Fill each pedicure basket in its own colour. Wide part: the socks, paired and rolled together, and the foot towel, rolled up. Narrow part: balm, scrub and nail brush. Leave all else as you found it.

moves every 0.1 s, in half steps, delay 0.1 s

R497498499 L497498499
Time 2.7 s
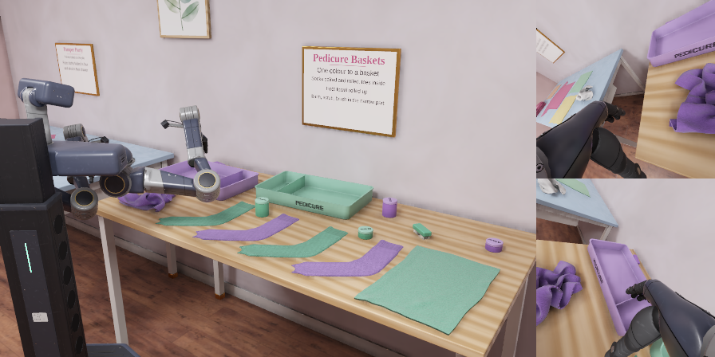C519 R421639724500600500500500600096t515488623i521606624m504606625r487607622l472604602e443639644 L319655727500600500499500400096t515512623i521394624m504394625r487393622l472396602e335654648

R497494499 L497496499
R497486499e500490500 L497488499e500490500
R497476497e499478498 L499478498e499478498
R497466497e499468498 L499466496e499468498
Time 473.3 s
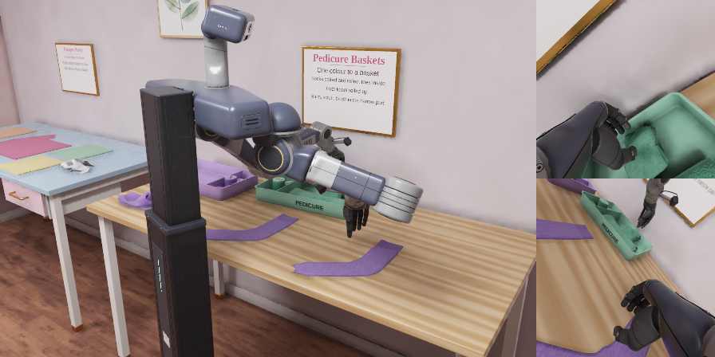C519 R561665606500600501521500598034t515522624i521572625m504571625r488571621l472574609e568599503 L568659731504600499445501416030t515475625i521431625m504430626r487430622l472428609e493626661

L481470474501506497500
L481472474502506499500
L483476478502506499500
L486478483502506499500
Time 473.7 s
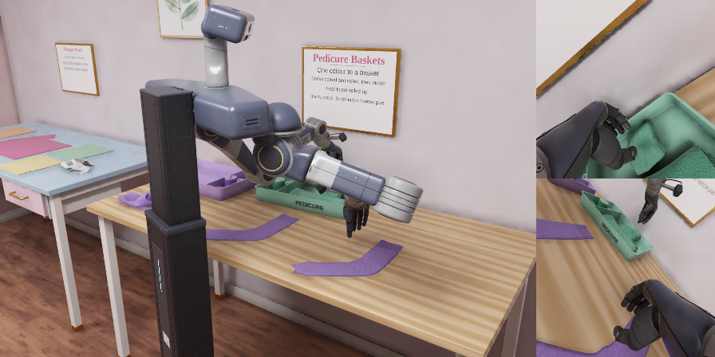C519 R561665606500600501521500598034t515522624i521572625m504571625r488571621l472574609e568599503 L564653725505600501441504419030t515475625i521431625m504430626r487430622l472428609e490631658

L489484487502504499500
L493488490
hold
hold
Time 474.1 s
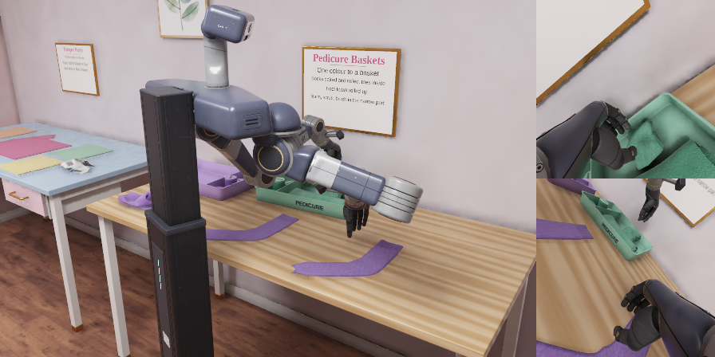C519 R561665606500600501521499598034t515522624i521572625m504571625r488571621l472574609e568599503 L563650723506600502440505421030t515475625i521431625m504430626r487430622l472428609e488633656

hold
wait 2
B498500502
B490499512
B477497528
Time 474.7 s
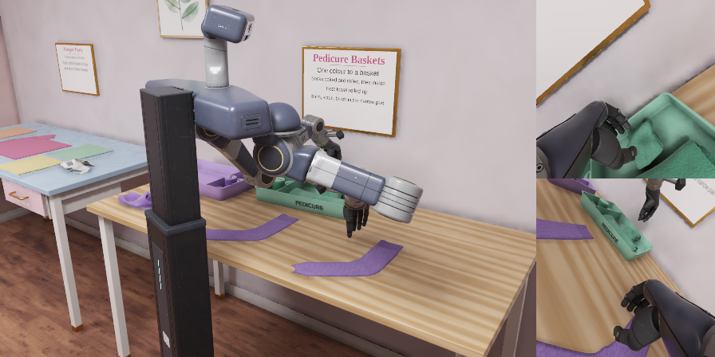C519 R561665606500600501521500598034t515522624i521572625m504571625r488571621l472574609e568599503 L562650723506600502440505420030t515475625i521431625m504430626r487430622l472428609e488633656

B463494545
B452492557
B446491564
B446491565
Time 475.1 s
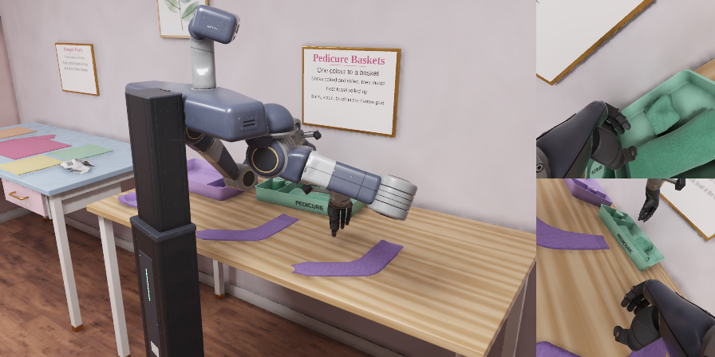C519 R545665608500600500509500600034t515522624i521572625m504571625r488571621l472574609e564599507 L532650725505600503450505414030t515475625i521431625m504430626r487430622l472428609e466633649

B451491560
B459493551
B470495537
B484498519
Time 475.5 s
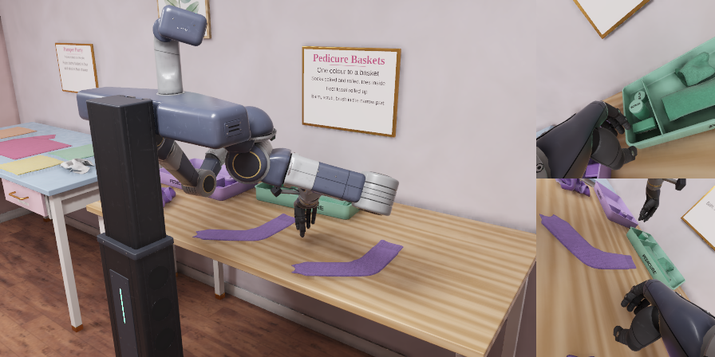C519 R520665608500600501491499600034t515522624i521572625m504571625r488571621l472574609e558599513 L486650720505600504466505406030t515475625i521431625m504430626r487430622l472428609e436633635

hold
hold
L501502502500500500500
hold
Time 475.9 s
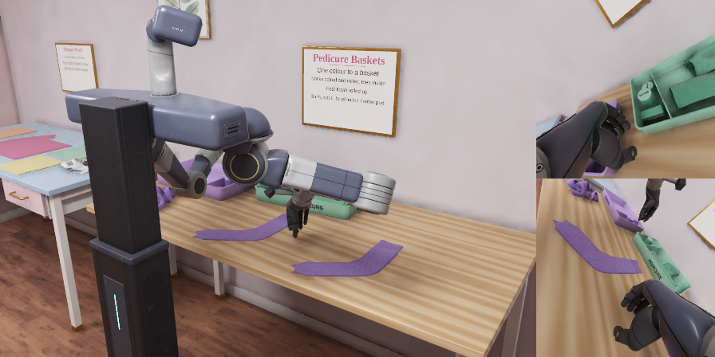C519 R516665607500600501488499599034t515522624i521572625m504571625r488571621l472574609e557599514 L479650718505600504469505405030t515475625i521431625m504430626r487430622l472428609e431633631

hold
hold
hold
hold
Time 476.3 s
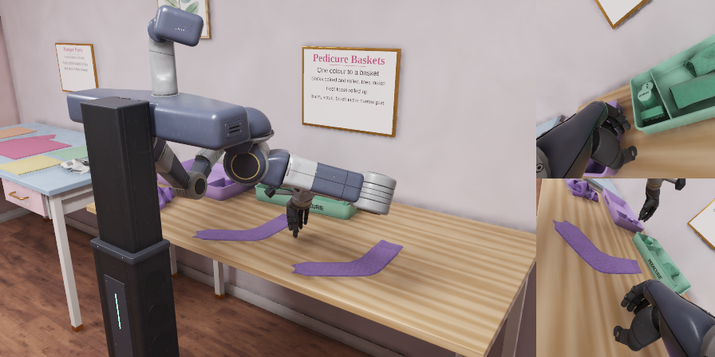C519 R516665607500600501488499599034t515522624i521572625m504571625r488571621l472574609e557599513 L479650718505600504469506405030t515475625i521431625m504430626r487430622l472428609e431633631

hold
Ri500501500l500499500 L499498496t500499500i500501500m500502500r500502500l500502500
R508498498500502500500t500504500i500497500m500497500r500497500l500496500 L502498479500506500500
R521498500500506500500 L507502456500512500500r500501500
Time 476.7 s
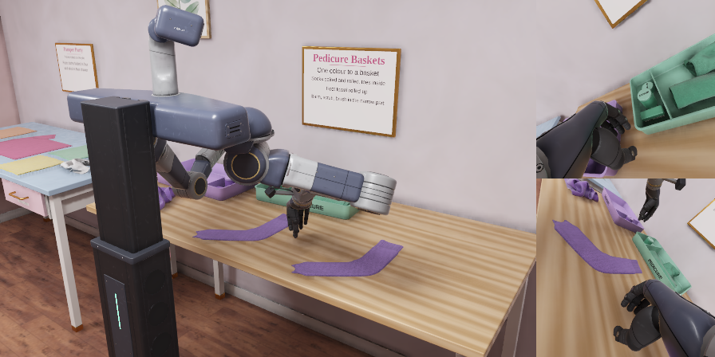C519 R516665608500600500488500599034t515522624i521572625m504571625r488571621l472574609e557599513 L479650719505600504469505405030t515475625i521431625m504431626r487430622l472428609e431633631

R536498501502510499500m500497500 L514504433500518500500
R545498502502512499500i500500501m500499500 L518506417500522500500
R549498501503514501500t500508498i500497499m500498499 L521506409500524500500
R549498501503514501500t500501500i500499500m500499500 L519506408500526500500
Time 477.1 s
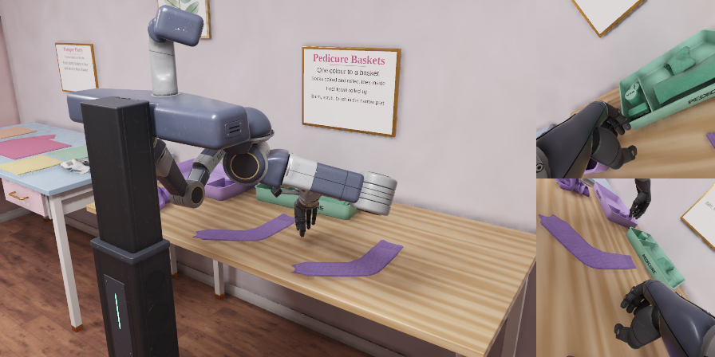C519 R522665608500600501493499600028t515526624i521569625m504568625r488569621l472570609e557598511 L481651708505600504460506409028t515474625i521432625m504432626r487432622l472430609e429639624

R549498503500514500500t500507499i500496499m500498500 L519506408500526500500
R549496503500514500500t500499501i500501501m500501501 L520506410498526501500
R549496503502514499500t500496501i500500501e501492496 L521506409497526499500
R549498503502514499500e501494496 L519506408497524499500
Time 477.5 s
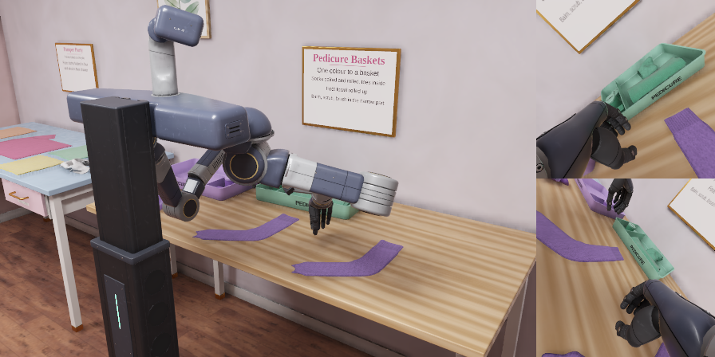C519 R535665609499600502505498600020t515531623i521567625m504567625r488568621l472570609e557598508 L487652685506600503441506419027t515474625i521432625m504432626r487431622l472430609e425646615

R547498502502514499500e501492497 L519506408500524500500
R547498502502514499500t500499500e501496496 L520506410500526500500
R549498503500512500500 L520506410500526500500
R550498505501512502500 L520506410498526501500
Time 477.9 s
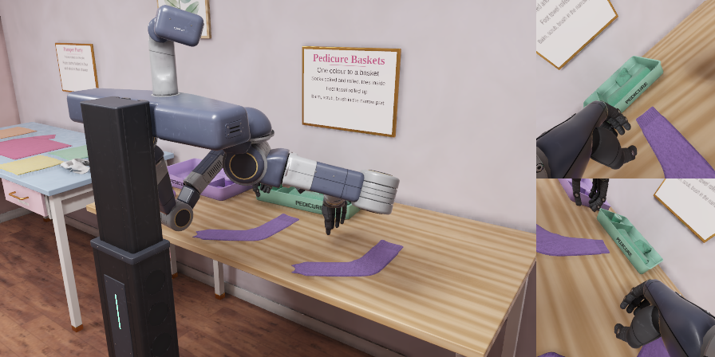C519 R544665610499600503514497599027t515526624i521568626m504568625r488568621l472570609e557596507 L491654668507600502429506430027t515474625i521432625m504432626r487431622l472430609e421650607

R549496503502514499500 L521506409498526501500
R547498502502514499500 L520506410500524500500
R547498502502514499500 L519506408499524498500
R547496504502514499500 L519506408499526498500
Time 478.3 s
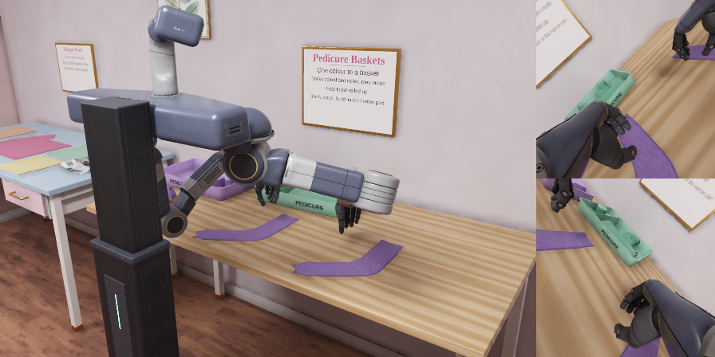C519 R557664611499600504525496597027t515526624i521568626m504568625r488568621l472570609e557596507 L497656646506600501415506447027t515474625i521432625m504432626r487431622l472430609e417652601

R547498504502514499500 L520508410500526500500
R547502504500514500500 L522510411498524501500
R548504506500514500500e503500516 L525514412498524501500
R548506506502514499500e502500514 L527518414500524500500
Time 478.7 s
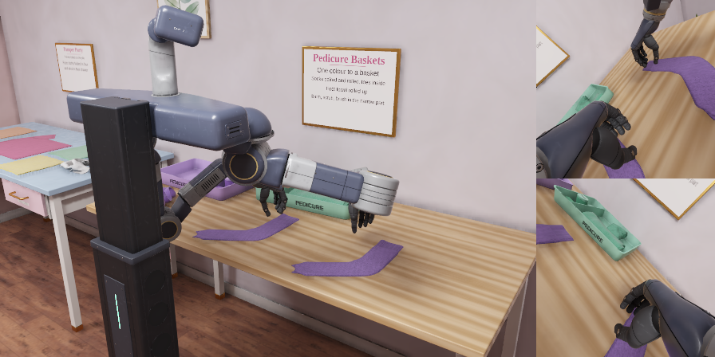C519 R568665612499600505535496593027t515526624i521568626m504568625r488568621l472570609e557597508 L502657626507600499407506464027t515474625i521432625m504432626r487431622l472430609e415653597

R547510504502514499500e502502514 L530524415499522498500
R545512504502514499500e501510516 L531528419499520498500
R544514505502514499500 L534532422500520500500
R542516506502516499500 L536536423500520500500
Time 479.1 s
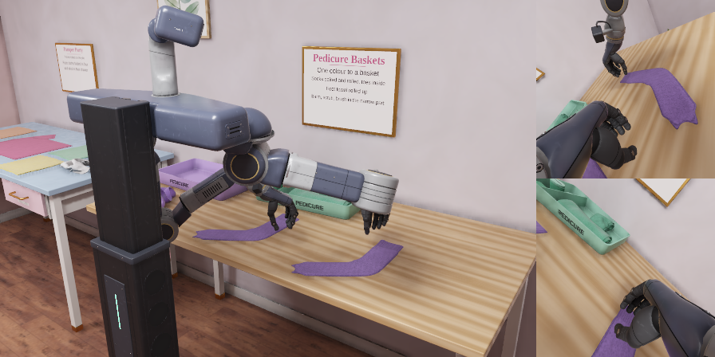C519 R579667613499600506545495589027t515526624i521568626m504568625r488568621l472570609e557597511 L509663607507600498402506480027t515474625i521432625m504432626r487431622l472430609e414654595

R542522506499516498500 L536536423499518498500
R540524506499514498500 L535534426499518498500
R533522506502512499500 L531530433499516498500
R527518506502510499500 L526526443497514499500
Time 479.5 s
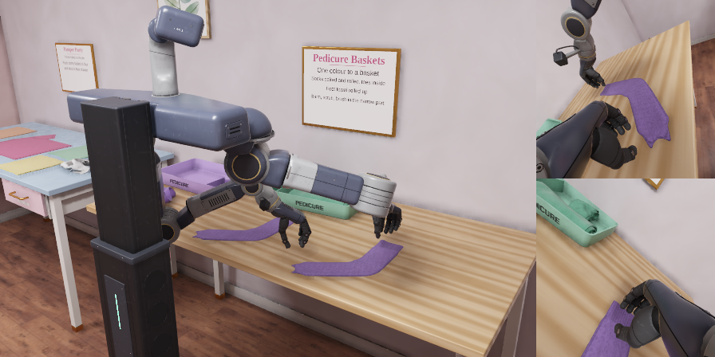C519 R589672614500600506555495583027t515526624i521568626m504568625r488568621l472570609e557601515 L517671591506600498400506494027t515474625i521432625m504432626r487431622l472430609e417653595

R520514502499508498500 L518520457497510499500
R511510503 L512514471500506500500
R504504501 L505506484500504500500
hold
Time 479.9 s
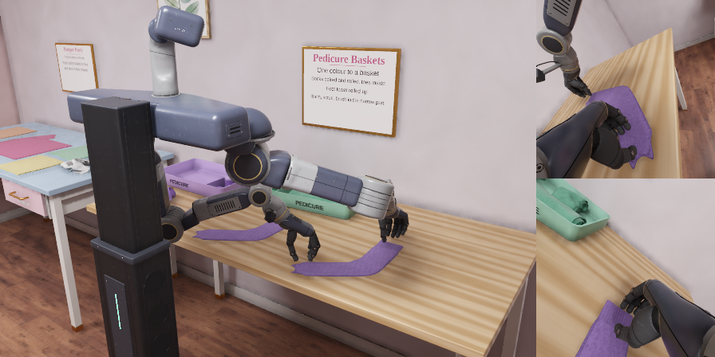C519 R594676615501600507559494580027t515526624i521568626m504568625r488568621l472570609e556603518 L522676581506600496400506502027t515474625i521432625m504432626r487431622l472430609e421652595

hold
hold
R497498499500502500500
hold
L497498503
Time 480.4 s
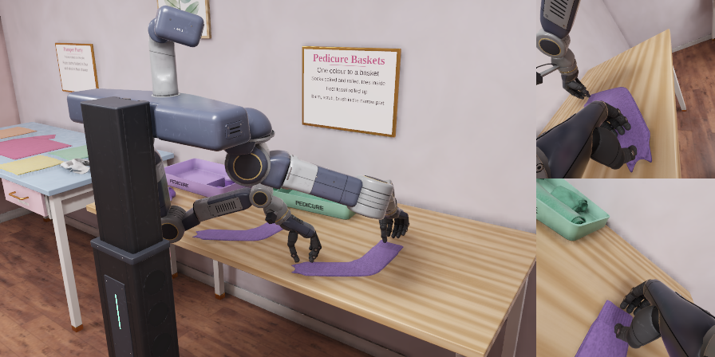C519 R594676615501600507560494580027t515526624i521568626m504568625r488568621l472570609e556603519 L523676580506600496400506503027t515474625i521432625m504432626r487431622l472430609e421652595

hold
hold
hold
R498508501 L497510499
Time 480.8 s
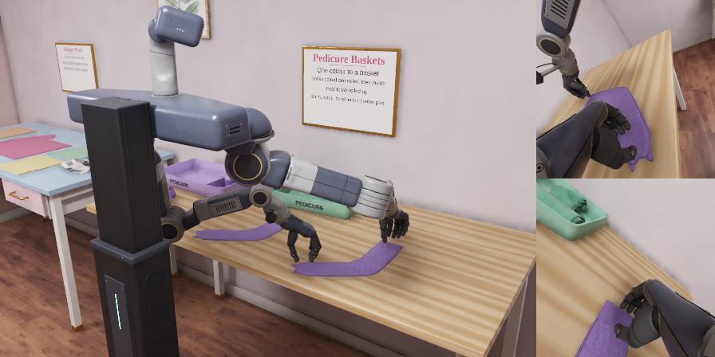C519 R594676615501600507560494580027t515526624i521568626m504568625r488568621l472570609e556603519 L523676581506600496400506503027t515474625i521432625m504432626r487431622l472430609e421652595

R498520501502500499500e497510509 L497522499
R496526501e497510509 L496528499502500499500
R496526501 L497526499
R496514501 L497516499
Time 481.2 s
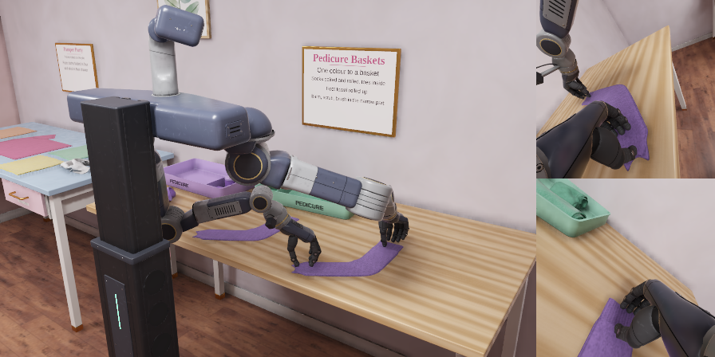C519 R594680616501600507560494580027t515526624i521568626m504568625r488568621l472570609e556605520 L523680581506600497400506503027t515474625i521432625m504432626r487431622l472430609e420652595

R497502499499498498500 L497504499499500498500
R497498499
hold
hold
